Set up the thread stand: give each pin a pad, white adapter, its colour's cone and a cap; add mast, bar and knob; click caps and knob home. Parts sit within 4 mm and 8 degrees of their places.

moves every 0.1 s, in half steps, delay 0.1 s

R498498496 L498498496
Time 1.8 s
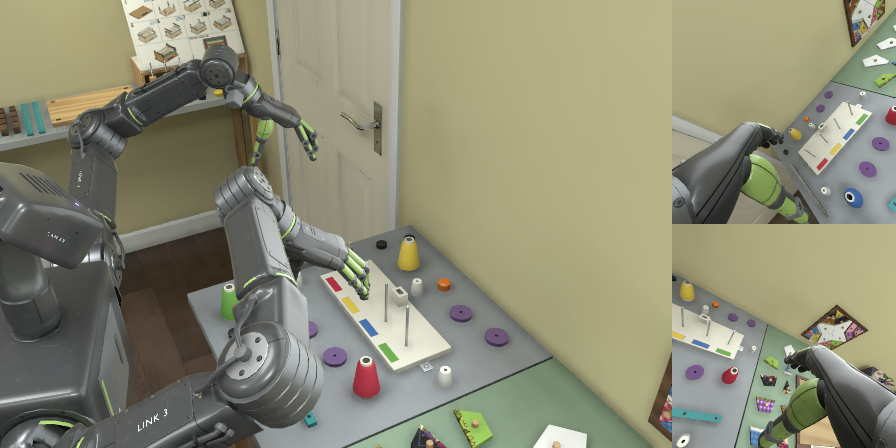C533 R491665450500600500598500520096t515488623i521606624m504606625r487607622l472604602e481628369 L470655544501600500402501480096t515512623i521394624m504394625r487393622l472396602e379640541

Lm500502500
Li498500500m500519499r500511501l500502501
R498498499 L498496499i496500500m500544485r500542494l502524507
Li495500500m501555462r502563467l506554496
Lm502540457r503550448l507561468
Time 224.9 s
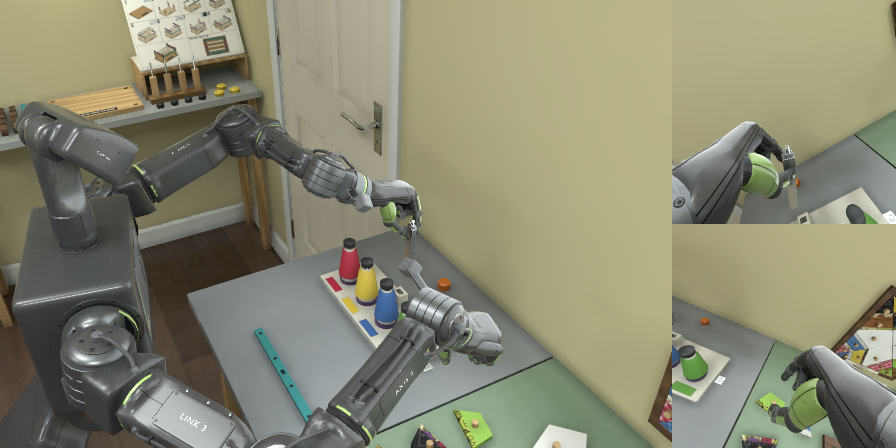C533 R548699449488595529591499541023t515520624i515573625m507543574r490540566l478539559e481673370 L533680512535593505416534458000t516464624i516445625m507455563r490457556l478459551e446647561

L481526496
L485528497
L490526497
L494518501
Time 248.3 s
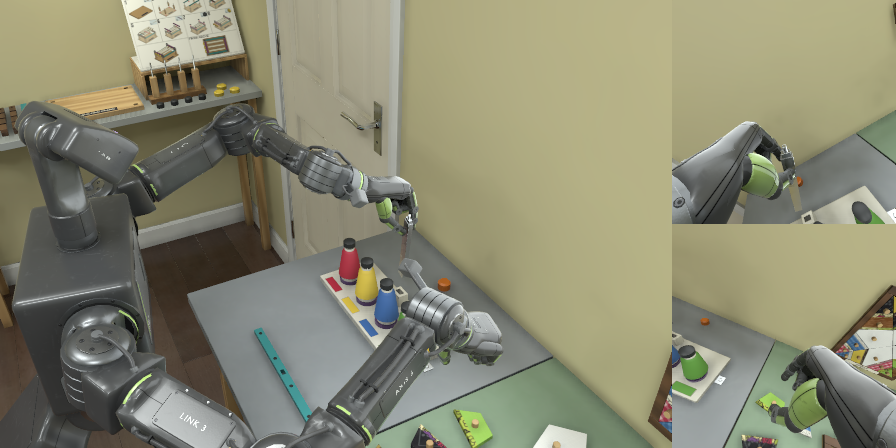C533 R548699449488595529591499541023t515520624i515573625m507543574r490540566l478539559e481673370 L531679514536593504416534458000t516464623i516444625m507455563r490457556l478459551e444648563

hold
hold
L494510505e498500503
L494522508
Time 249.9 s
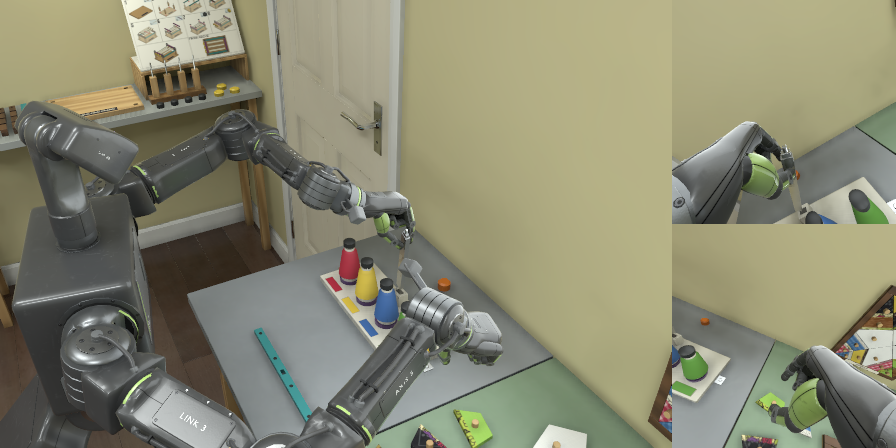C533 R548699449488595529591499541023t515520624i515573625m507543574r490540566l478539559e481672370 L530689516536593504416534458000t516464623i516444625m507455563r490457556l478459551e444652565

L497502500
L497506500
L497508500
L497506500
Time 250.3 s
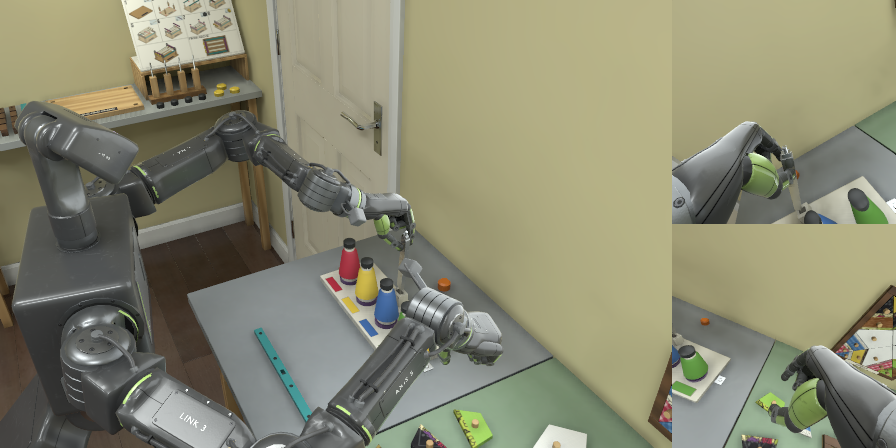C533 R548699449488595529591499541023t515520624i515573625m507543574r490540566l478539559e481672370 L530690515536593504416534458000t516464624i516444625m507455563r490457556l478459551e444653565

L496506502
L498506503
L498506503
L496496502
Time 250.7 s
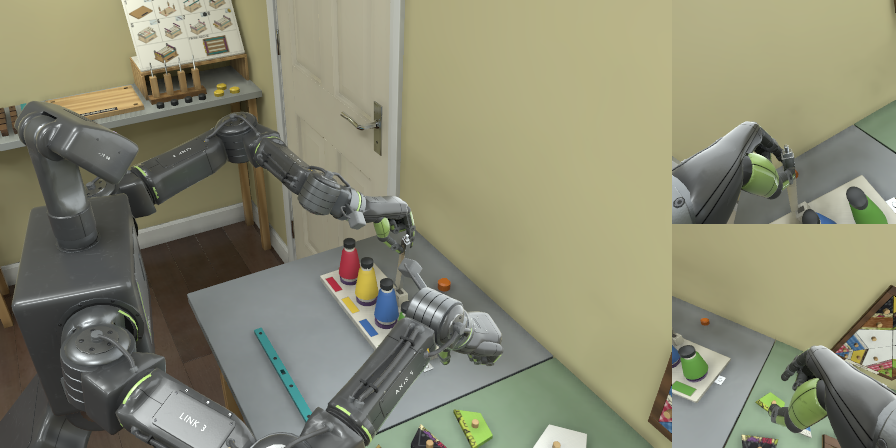C533 R548699449488595529591499541023t515520624i515573625m507543574r490540566l478539559e481672370 L530691515536593504416534458000t516464624i516444625m507455563r490457556l478459551e444654566

L496496502
hold
hold
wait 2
L498498496484504501500
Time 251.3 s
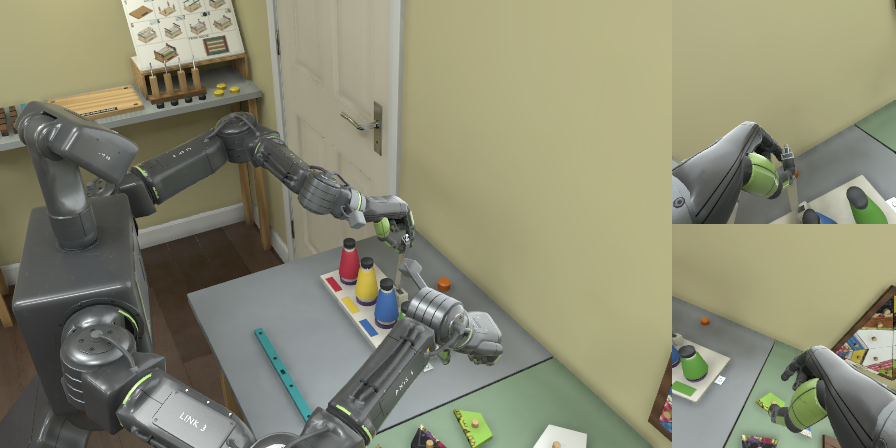C533 R548699449488595529591499541023t515520624i515573625m507543574r490540566l478539559e481672370 L530691515536593504416534458000t516464624i516444625m507455563r490457556l478459551e444654566

L497498493469508502500
L499494509463508501500
L499490526463508501500
L498488538462508502500
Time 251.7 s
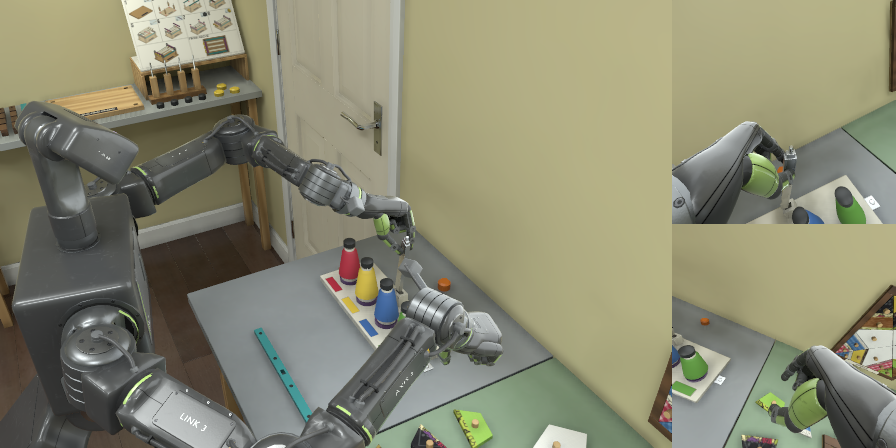C533 R548699449488595529591499541023t515520624i515573625m507543574r490540566l478539559e481672370 L530691515534593486414525457000t515464624i516444625m507455563r490457556l478459551e441657570

L498490540463506501500
L499492526476504500500
hold
hold
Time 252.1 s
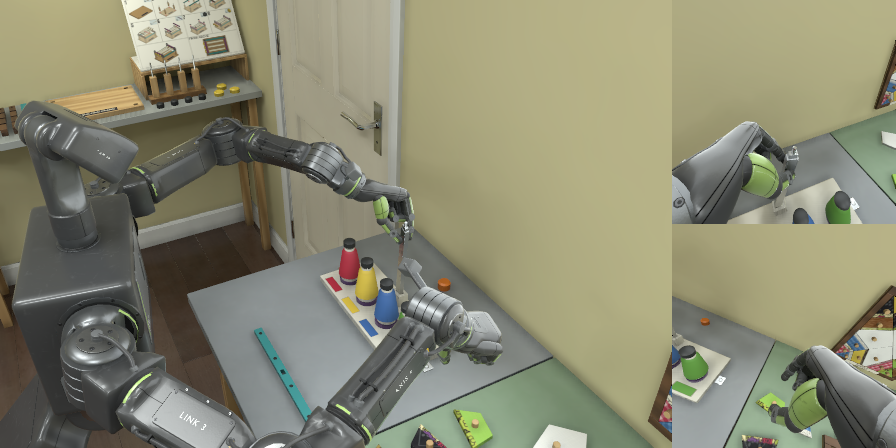C533 R548699449488595528591499541023t515520624i515573625m507543574r490540566l478539559e481672370 L530689521532587463411514456000t515464624i516445625m507455563r490457556l478459551e434662578

hold
hold
hold
L496498502494486501500e501494498
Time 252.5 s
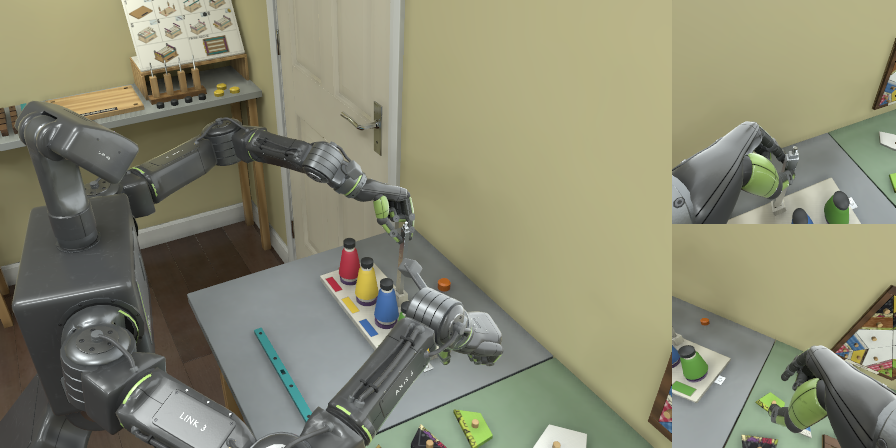C533 R548699449488595529591499541023t515520624i515573625m507543574r490540566l478539559e481673370 L530689521532587462411514456000t515464624i516445625m507455563r490457556l478459551e434662578

L494498505490474500500
L496496512483482500500
L497496518481494499500
L497496518487498498500
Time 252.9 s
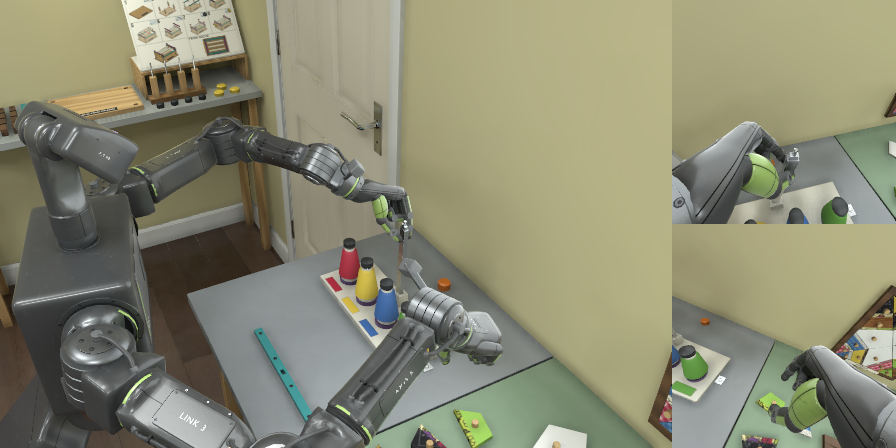C533 R548699449488595529591499541023t515520624i515573625m507543574r490540566l478539559e481673370 L530689522536584460417510445000t514464624i516445625m507455563r490457556l478459551e433662578

hold
hold
hold
hold
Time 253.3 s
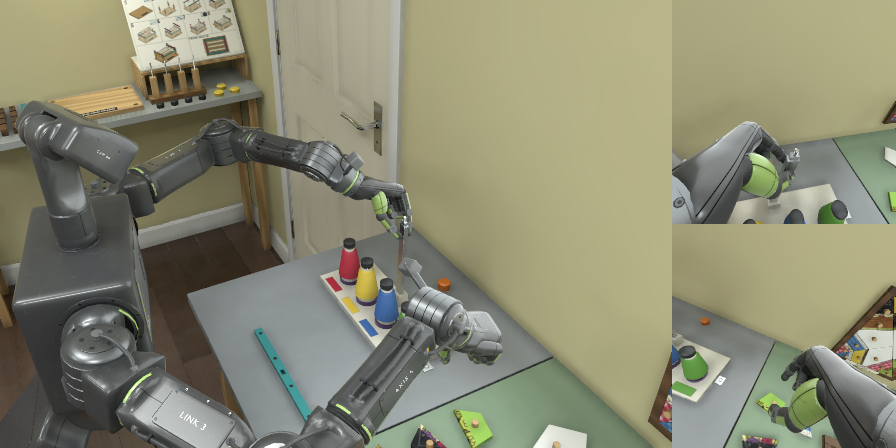C533 R548699449488595529591499541023t515520624i515573625m507543574r490540566l478539559e481673370 L530689524537581455418507444000t514464624i516445625m507455563r490457556l478459551e431663580

hold
L496496512493492500500t503487495
L496496527484486498500
L496496534481490499500
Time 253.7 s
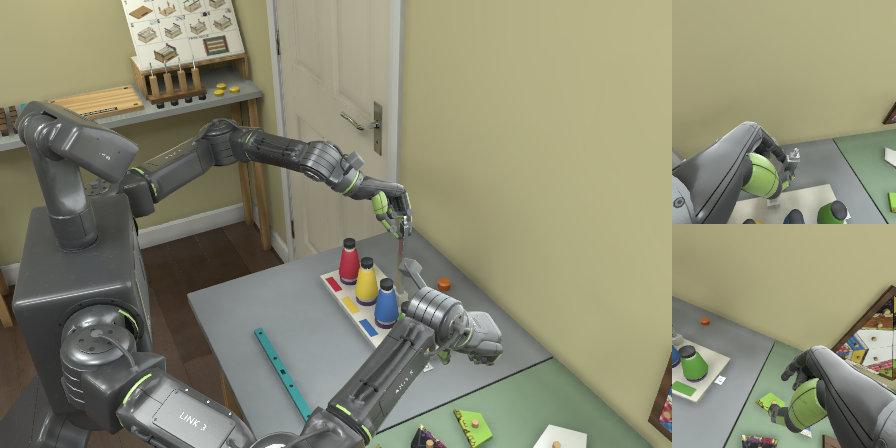C533 R548699449488595529591499541023t515520624i515573625m507543574r490540566l478539559e481673370 L530688524538581455419506442000t514464624i516445625m507455563r490457556l478459551e431664580

L497498532482496497500
L498498528485498497500
L497498525487500498500
L498498520491500499500
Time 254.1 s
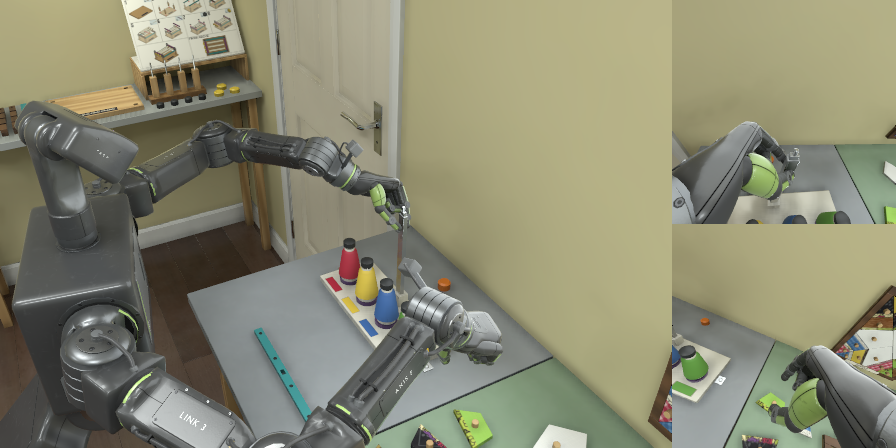C533 R548699449488595529591499541023t515520624i515573625m507543574r490540566l478539559e481673370 L530688531542574447422499438000t514464623i516445625m507455563r490457556l478459551e427667584

L498498516494500498500
L499500509
L498502503
Lt504487496
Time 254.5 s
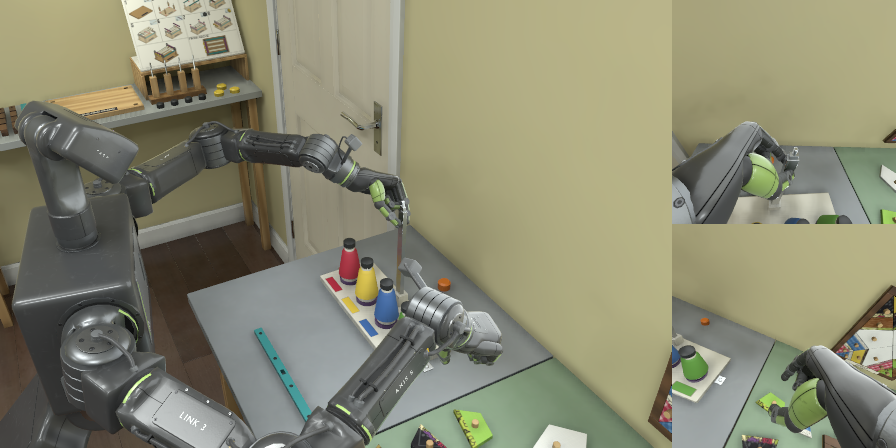C533 R548699449488595528591499541023t515520624i515573625m507543574r490540566l478539559e481673370 L530688534542571443422497438000t514464623i516445625m507455563r490457556l478459551e424668585

hold
hold
hold
hold
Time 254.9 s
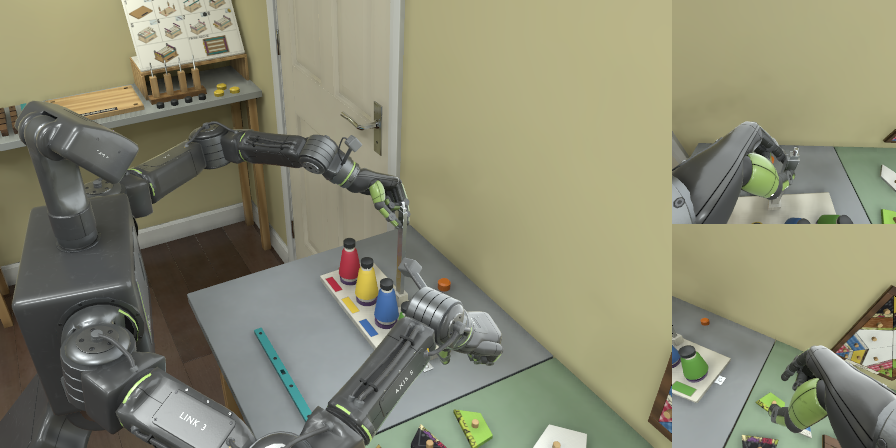C533 R548699449488595529591499541023t515520624i515573625m507543574r490540566l478539559e481673370 L530689534542571443422497438000t515464623i516445625m507455563r490457556l478459551e424668585

L497496498
hold
hold
L498498499
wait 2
L497502500
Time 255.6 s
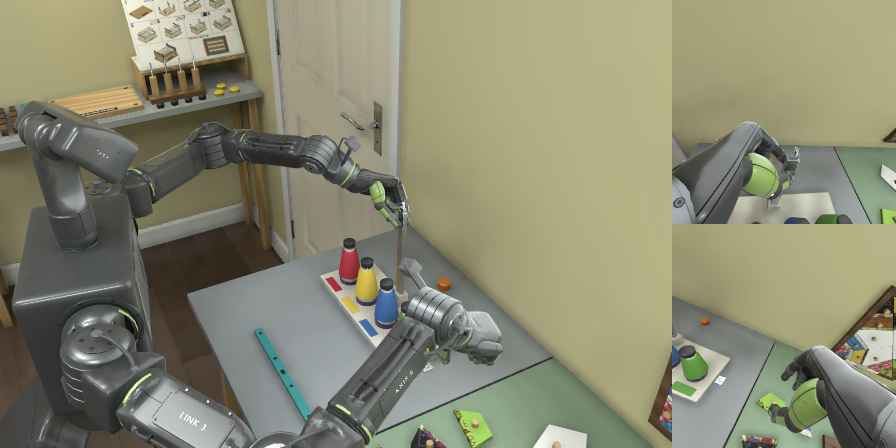C533 R548699449488595528591499541023t515520624i515573625m507543574r490540566l478539559e481673370 L530689534542571443422497438000t515464624i516445625m507455563r490457556l478459551e424668585

L497506500
L497510500
L497510500
L498508499506504502500e504494498
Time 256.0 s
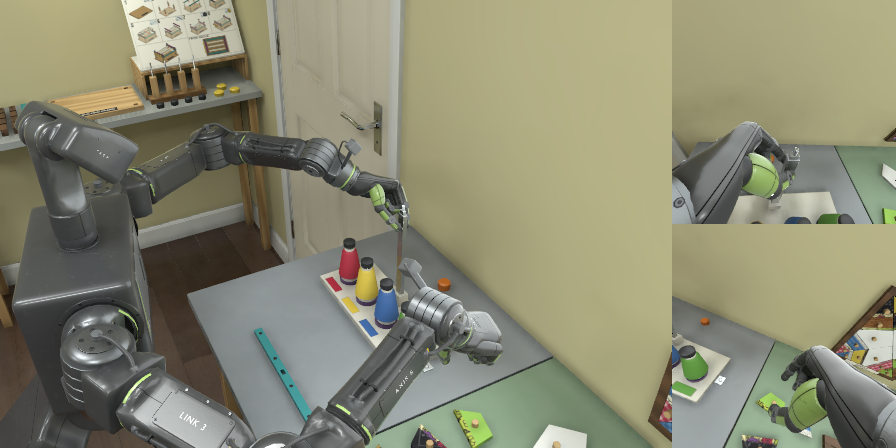C533 R548699449488595528591499541023t515520624i515573625m507543574r490540566l478539559e481673370 L530691534542571443422497438000t515464624i516445625m507455563r490457556l478459551e424669585

L498506499512510501500e508488496
L500504497509508501500
L498508499
L497508500
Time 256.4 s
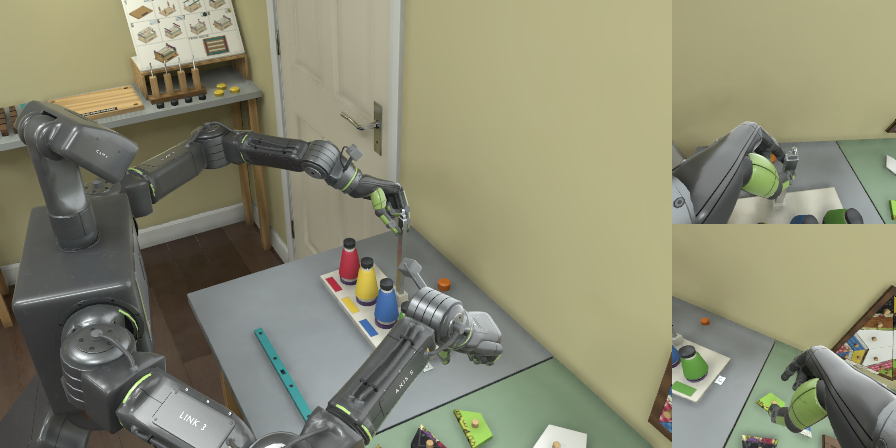C533 R548699449488595528591499541023t515520624i515573625m507543574r490540566l478539559e481672370 L530693534538575446419499442000t515464624i516445625m507455563r490457556l478459551e425668585

L497510500
L497510500
L497508500
L497498500
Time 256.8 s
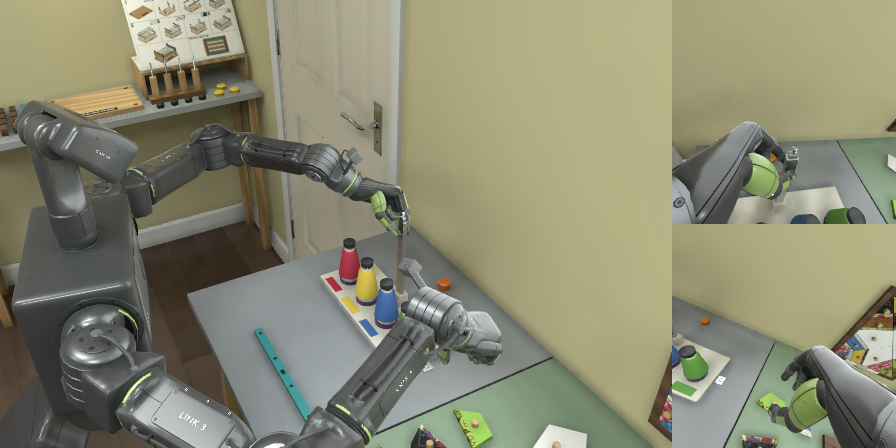C533 R547699449488595529591499541023t515520624i515573625m507543574r490540566l478539559e481672370 L530695534539574446419500442000t516464624i516445625m507455563r490457556l478459551e425669585

hold
hold
hold
hold
hold
